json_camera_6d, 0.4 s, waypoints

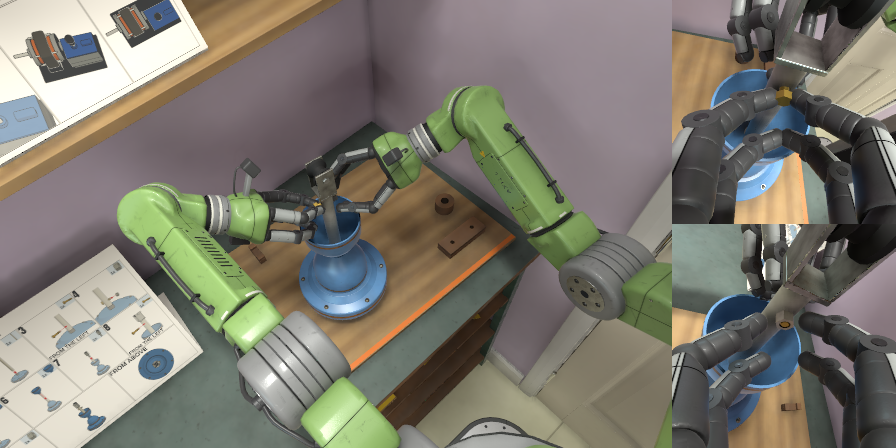R 7 -50 803, -81 49 32, -51 -86 1, 23, tips 18 -20 146, 18 19 146, -18 19 146, -18 -19 147. L -40 -12 784, 86 1 51, 45 45 -77, 6, tips 19 11 146, 18 -11 146, -18 -6 145, -18 3 145. Base. Camera 1786, -12 -56 -82
{"right": {"position": [0.007, -0.050, 0.803], "rotation": [-0.278, 0.152, -0.949, -0.510, -0.860, 0.012], "gripper": 0.023, "thumb": [0.018, -0.020, 0.146], "index": [0.018, 0.019, 0.146], "middle": [-0.018, 0.019, 0.146], "ring": [-0.018, -0.019, 0.147]}, "left": {"position": [-0.040, -0.012, 0.784], "rotation": [0.242, -0.891, -0.384, 0.451, 0.454, -0.769], "gripper": 0.006, "thumb": [0.019, 0.011, 0.146], "index": [0.018, -0.011, 0.146], "middle": [-0.018, -0.006, 0.145], "ring": [-0.018, 0.003, 0.145]}, "base": [0.000, 0.000, 0.000]}

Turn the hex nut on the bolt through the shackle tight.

{"right": {"position": [0.006, -0.050, 0.803], "rotation": [-0.260, 0.183, -0.948, -0.499, -0.866, -0.030], "gripper": 0.023, "thumb": [0.018, -0.020, 0.147], "index": [0.018, 0.020, 0.146], "middle": [-0.018, 0.019, 0.146], "ring": [-0.018, -0.020, 0.146]}, "left": {"position": [-0.040, -0.012, 0.783], "rotation": [0.225, -0.909, -0.352, 0.438, 0.417, -0.797], "gripper": 0.000, "thumb": [0.018, -0.016, 0.130], "index": [0.019, 0.030, 0.117], "middle": [-0.018, 0.030, 0.118], "ring": [-0.018, -0.034, 0.116]}, "base": [0.000, 0.000, 0.000]}
